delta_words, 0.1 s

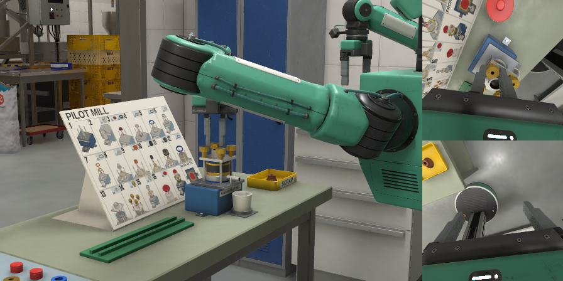R 440 137 1861, 1 100 0, 69 -1 72, 110. L 11 270 1543, 0 100 1, 98 0 -18, 24. Camera 440, 0 17 99, 100 0 0

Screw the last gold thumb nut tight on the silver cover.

R up 1 L right 1 near 2 cw 30 close 24
